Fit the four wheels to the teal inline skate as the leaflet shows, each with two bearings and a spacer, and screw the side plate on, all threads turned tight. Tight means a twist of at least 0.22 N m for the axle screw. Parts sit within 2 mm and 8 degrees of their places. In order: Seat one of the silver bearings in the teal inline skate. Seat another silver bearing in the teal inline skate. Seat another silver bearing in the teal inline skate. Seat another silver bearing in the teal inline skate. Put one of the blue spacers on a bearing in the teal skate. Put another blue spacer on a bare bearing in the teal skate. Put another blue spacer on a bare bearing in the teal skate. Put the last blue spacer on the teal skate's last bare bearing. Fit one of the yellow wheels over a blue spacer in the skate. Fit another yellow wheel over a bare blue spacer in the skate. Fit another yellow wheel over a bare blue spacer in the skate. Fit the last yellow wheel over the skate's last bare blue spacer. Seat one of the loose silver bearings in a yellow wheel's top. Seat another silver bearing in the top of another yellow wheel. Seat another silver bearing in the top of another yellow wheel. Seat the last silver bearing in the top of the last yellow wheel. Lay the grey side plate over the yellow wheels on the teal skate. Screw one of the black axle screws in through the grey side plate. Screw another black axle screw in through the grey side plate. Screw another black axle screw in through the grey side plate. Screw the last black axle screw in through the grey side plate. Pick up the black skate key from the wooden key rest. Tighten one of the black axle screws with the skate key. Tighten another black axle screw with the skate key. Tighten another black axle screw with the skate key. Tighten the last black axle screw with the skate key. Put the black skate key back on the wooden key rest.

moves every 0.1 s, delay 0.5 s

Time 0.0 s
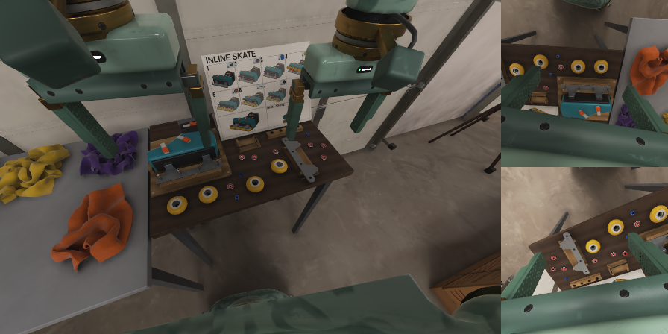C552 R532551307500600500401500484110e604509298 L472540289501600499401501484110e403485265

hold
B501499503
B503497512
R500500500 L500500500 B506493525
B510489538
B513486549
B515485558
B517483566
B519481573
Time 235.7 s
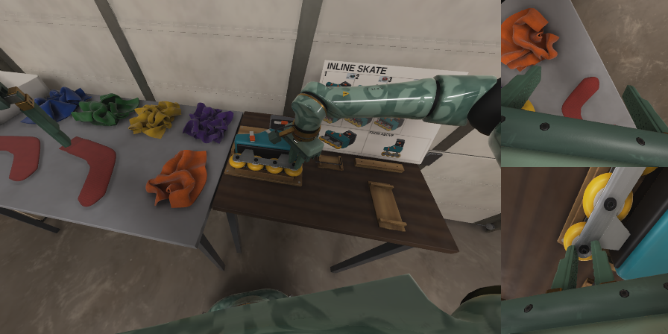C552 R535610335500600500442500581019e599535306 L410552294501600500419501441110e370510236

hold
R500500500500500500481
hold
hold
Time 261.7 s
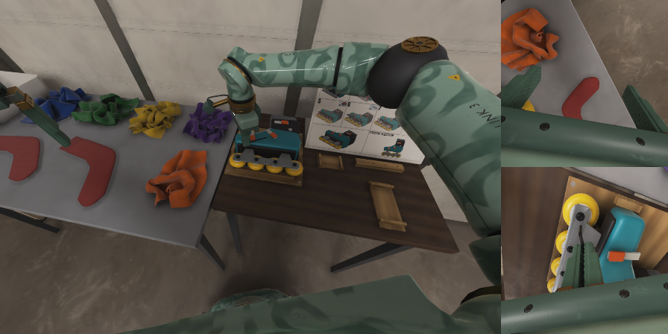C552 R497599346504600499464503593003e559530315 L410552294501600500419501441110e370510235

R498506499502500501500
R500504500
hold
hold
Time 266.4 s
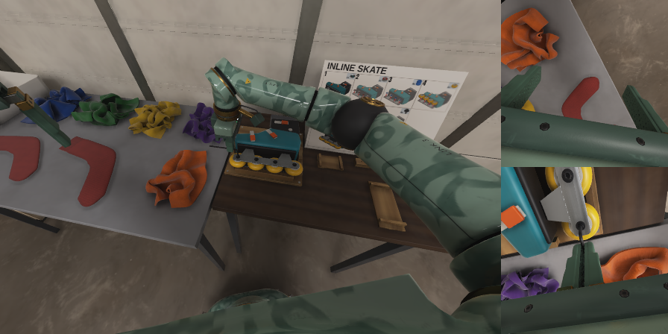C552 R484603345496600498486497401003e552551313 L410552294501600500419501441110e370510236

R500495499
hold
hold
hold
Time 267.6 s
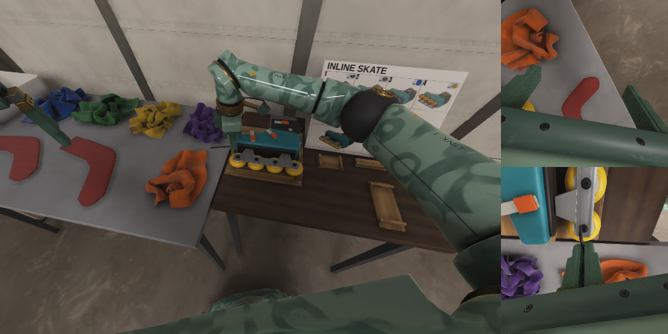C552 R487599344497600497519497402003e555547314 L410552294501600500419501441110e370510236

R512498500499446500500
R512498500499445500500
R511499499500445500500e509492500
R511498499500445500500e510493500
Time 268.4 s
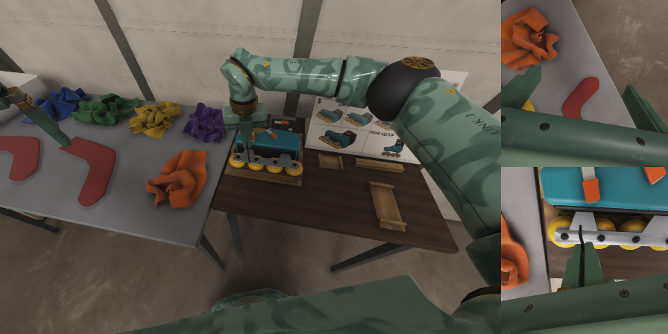C552 R498598344504600497598497521003e562536316 L410552294501600500419501441110e370510236

R513498500499446500500
R514499499499447500500
R515502499499456500500
R514503499500468500500
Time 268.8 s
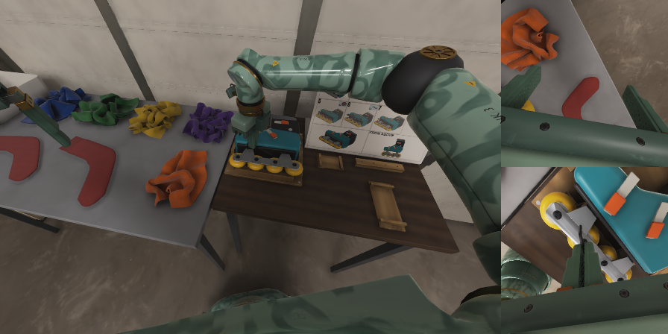C552 R503598344505600500553497585003e567532315 L410552294501600500419501441110e370510235

R509503499500483500500
R504501500
hold
hold
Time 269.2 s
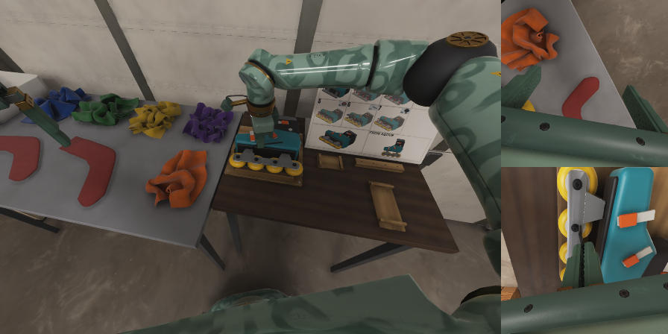C552 R508598344503600504478497598003e572528315 L410552294501600500419501441110e370510235

R496503498500500499500
R493507497
R495508498500500499500
R499506499
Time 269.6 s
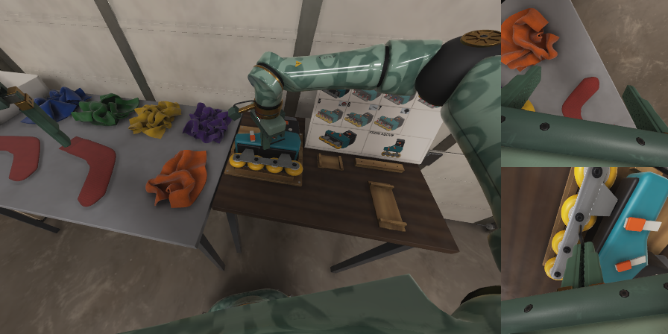C552 R512599344502600504458497591003e576528314 L410552294501600500419501441110e370510236

R500503500
hold
R499500500
R499500499
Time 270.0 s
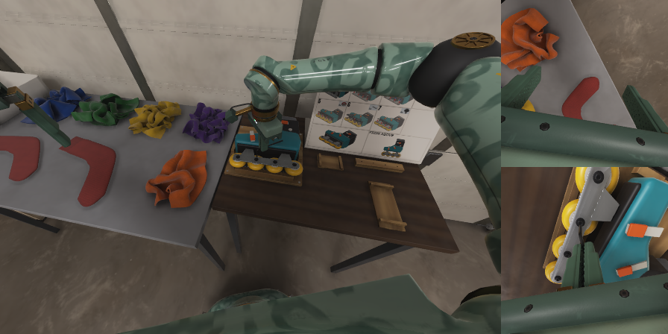C552 R510601343503600504458498591003e575528314 L410552294501600500419501441110e370510236

R501500498
hold
hold
R501500500
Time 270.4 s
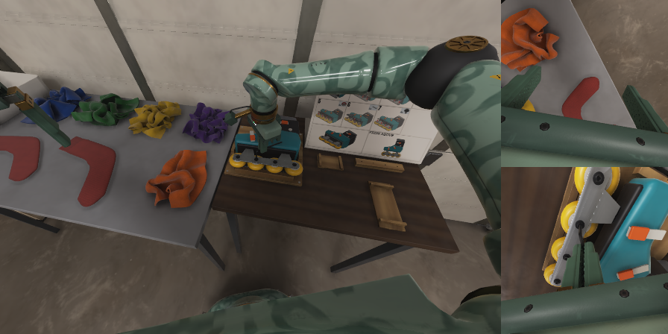C552 R510602343503600504458498591003e574529314 L410552294501600500419501441110e370510236

R500501500
R500502500
hold
hold
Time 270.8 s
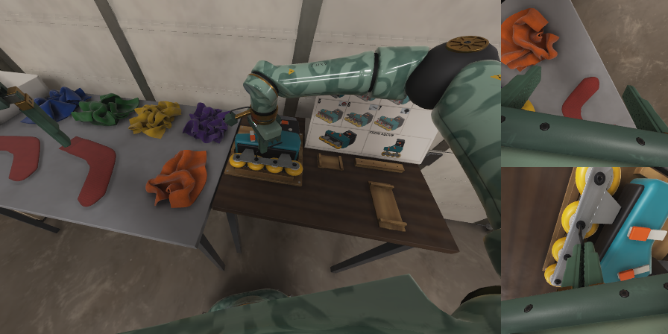C552 R510602343503600504458498591003e574529314 L410552294501600500419501441110e370510236

hold
R501500495501523500500
R502500491501547500500
R500500489500557500500
R498500489500558501500
R496500490501558501500
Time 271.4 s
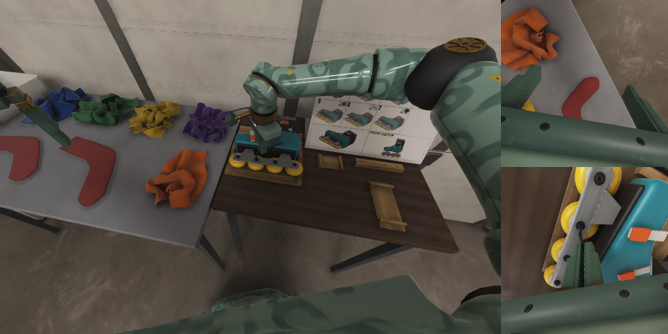C552 R510603343503600504458498591003e574530315 L410552294501600500419501441110e370510236

R494500491501557501500e499516500
R492500492500558501500
R491501494500558501500
R490501496501558500500
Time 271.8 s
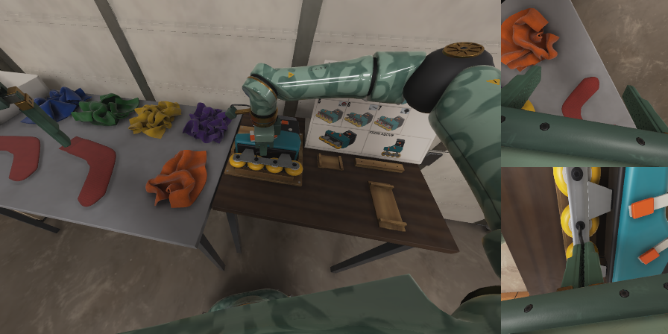C552 R510603340505600502510497599003e574532315 L410552294501600500419501441110e370510236

R490501498501558500500
R490501501500557501500
R490501503500557501500
R491501505501558500500
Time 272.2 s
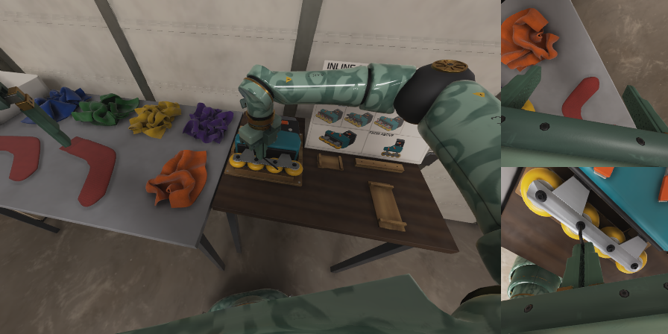C552 R508603337505600498582497558003e574538315 L410552294501600500419501441110e370510236

R492501506501559500500
R494501508501558501500
R496501509500556501500
R498501508500549501500
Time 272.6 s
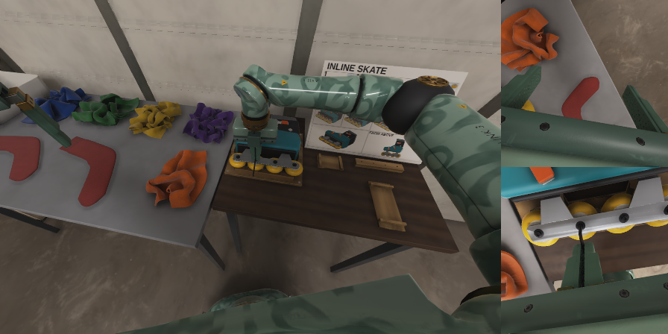C552 R504603336501600495597497477003e572543315 L410552294501600500419501441110e370510236

R499501507501542500500
R500501506501534500500
R501501504500526501500e499511498
R501501502500515501500
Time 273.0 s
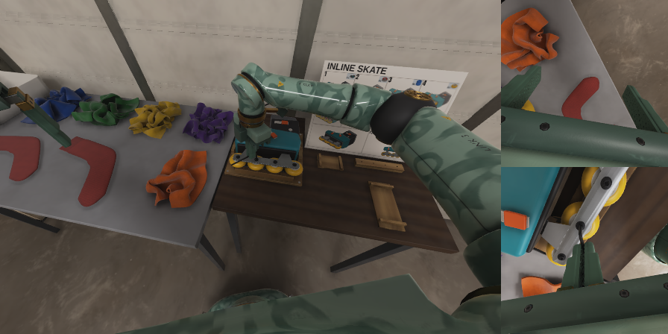C552 R500603338498600496547498412003e570549314 L410552294501600500419501441110e370510236

hold
R501501500500502500500
hold
hold
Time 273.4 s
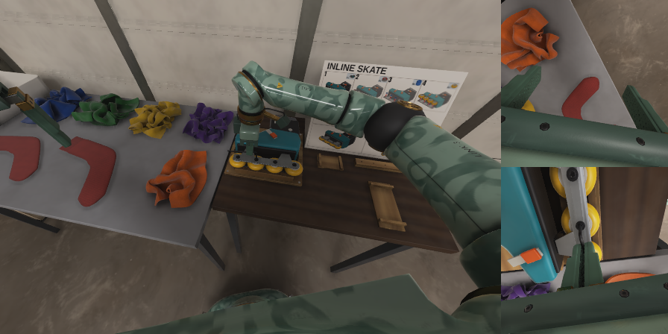C552 R499603342496600499486498401003e568553313 L410552294501600500419501441110e370510236

hold
hold
R500500498500489500500
R500500496500478499500
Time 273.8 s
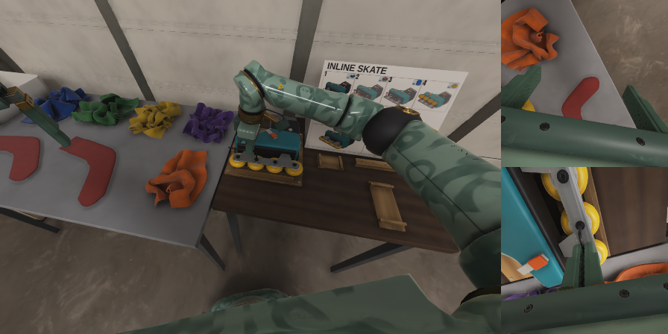C552 R500603342495600499474498403003e569555313 L410552294501600500419501441110e370510236

R500500496500481499500
R500500498500491500500
R500499499
R501497499
R500494499
R500493499
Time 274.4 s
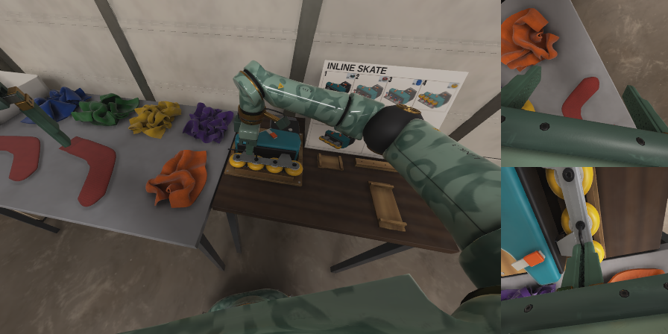C552 R499603342495600498489498401003e569554313 L410552294501600500419501441110e370510236

R500495500
hold
hold
hold
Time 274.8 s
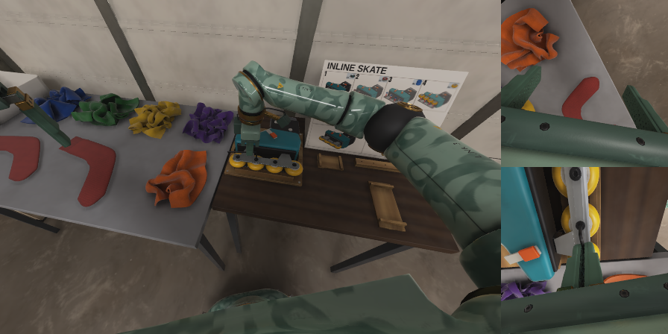C552 R499603341495600498497498400003e569553313 L410552294501600500419501441110e370510235

R506495499500486500500
R512491498500470500500
R515492499499458500500
R515497499499451499500
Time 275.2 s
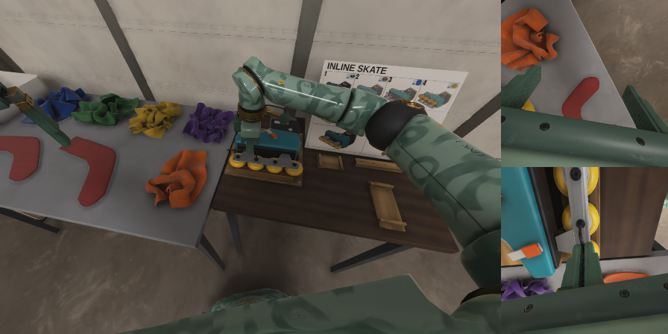C552 R499601341496600498497498400003e569552313 L410552294501600500419501441110e370510236

R514498499499447499500
R513498499500447500500
R513498499500447500500
R513499499499447500500
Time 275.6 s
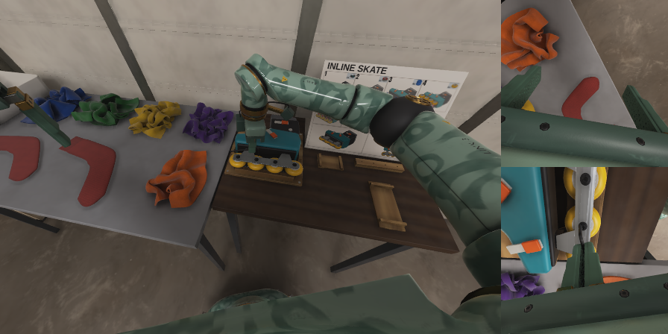C552 R502599341496600497518498402003e571549314 L410552294501600500419501441110e370510235

R512499500499447500500
R511498500499447500500
R511498500500447500500
R511499500500447500500
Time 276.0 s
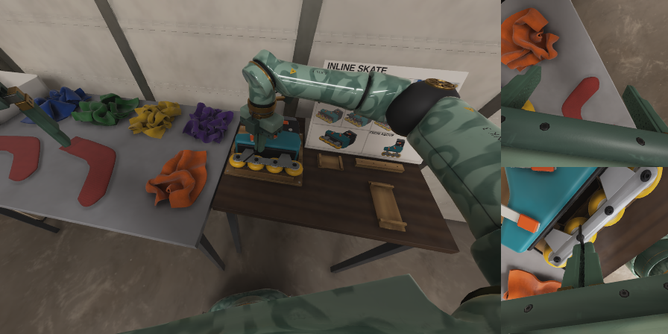C552 R508598341499600495580497440003e575543314 L410552294501600500419501441110e370510236

R512499500500446500500
R512498500500446500500
R512498500499447499500
R512498500499447499500
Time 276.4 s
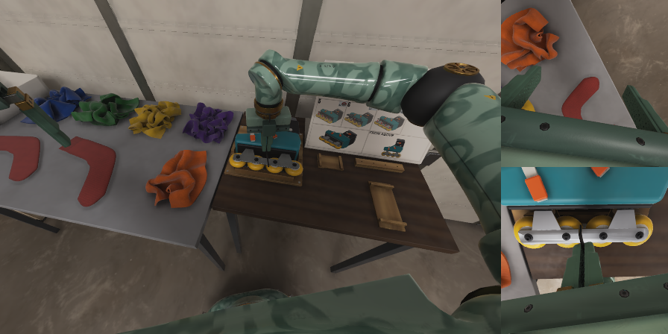C552 R513598341503600495599498514003e578537314 L410552294501600500419501441110e370510235

R513498500499447500500e514494495
R514499499499448500500
R515502499500458500500
R515504500500470500500
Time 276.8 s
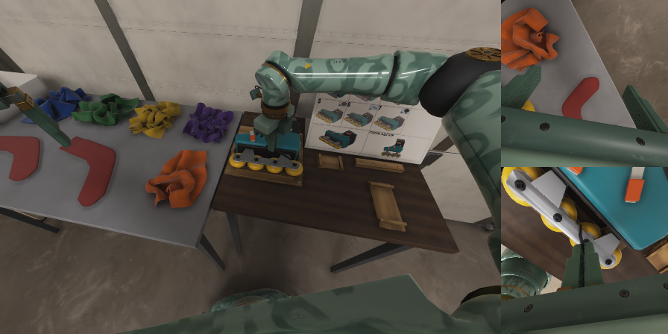C552 R518598341505600499560498580003e582532313 L410552294501600500419501441110e370510236

R510503500500483500500
hold
hold
hold
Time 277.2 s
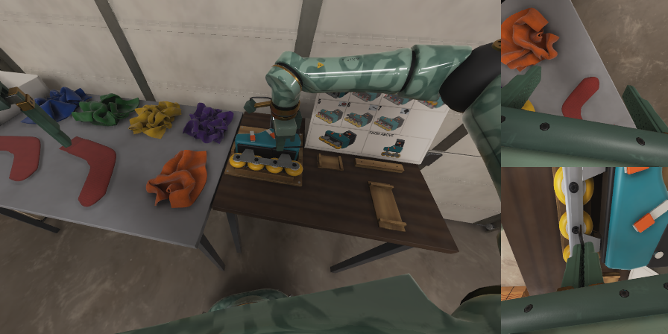C552 R523598341504600503487498599003e587529311 L410553294501600500419501441110e370510236

R496504498500500499500
R493507497
R495508497
R499506499
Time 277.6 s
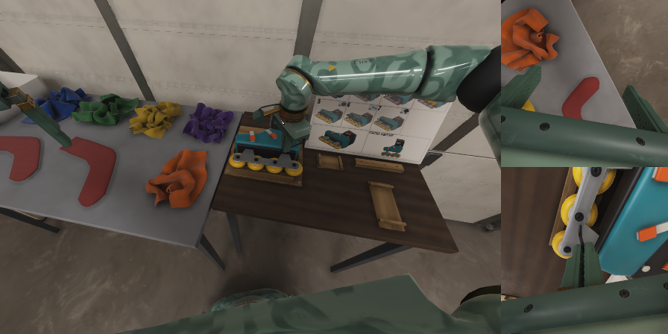C552 R527599341503600504460498591003e590528310 L410553294501600500419501441110e369510236

R500503500
hold
R499500500
R499500499
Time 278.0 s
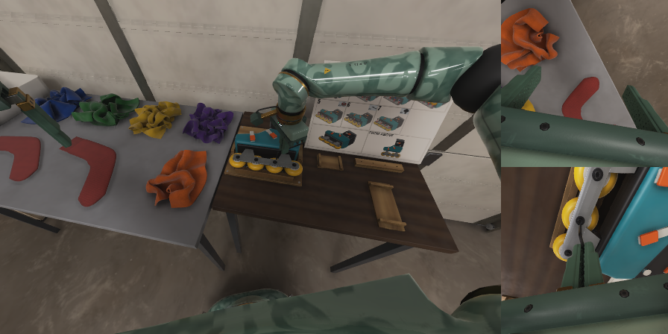C552 R526601341504600504460498591003e589529310 L410553294501600500419501441110e370510236

R500500498
R501500498
R501500499
R501500500
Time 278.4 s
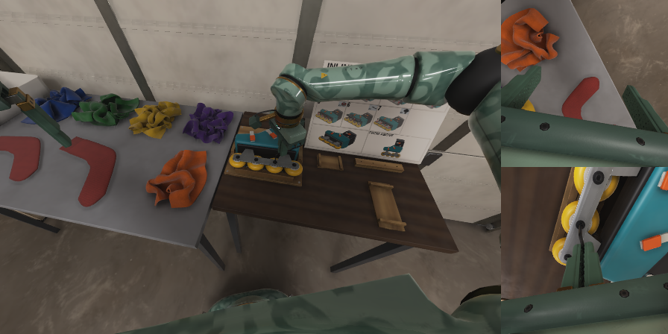C552 R525602340504600504460498592003e588530311 L410553294501600500419501441110e370510236

R500501500
R500502500
hold
hold
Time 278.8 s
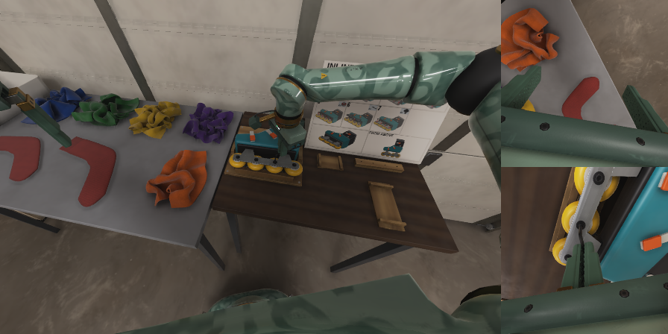C552 R525602340504600504460498592003e588530311 L410553294501600500419501441110e370510236

hold
R500500495501523500500
R501500491501547500500
R500500489500557500500
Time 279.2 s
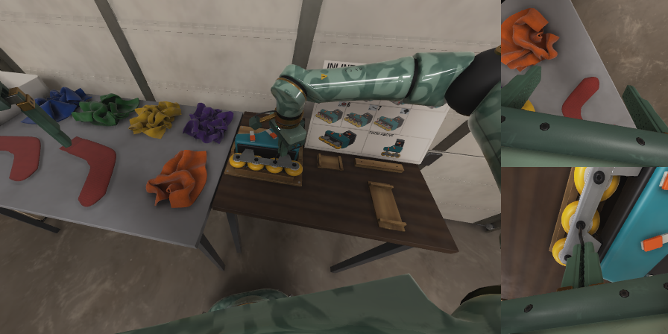C552 R525603340504600504460498592003e588530311 L410553294501600500419501441110e370510236

R498500489500559501500
R496500490501558501500
R494500491501558501500
R492500492500558500500
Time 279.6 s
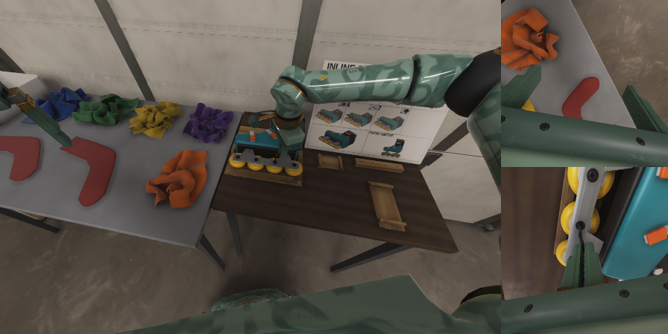C552 R525603339506600504481497598003e588530311 L410553294501600500419501441110e370510236

R490500494500558500500
R490500496501558501500
R489500498501558501500
R489500501500558500500
